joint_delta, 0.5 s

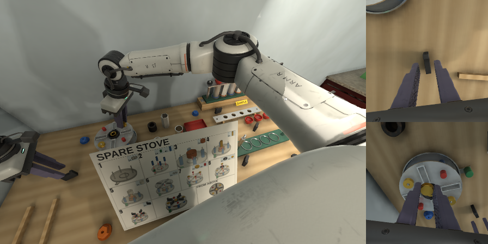R joints 96 5 -102 67 -81 65 4, 563 68 972, 16 25 -95, -84 54 0, 23. L joints 96 58 -112 91 98 -69 -53, 486 333 892, 1 -10 -100, -99 -10 0, 28. Torso joints 400. Base. Head -24 49. Camera 142 -32 1366, 60 -27 -75, -41 -91 0

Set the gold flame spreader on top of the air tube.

R439352492294489481484477 B500500500
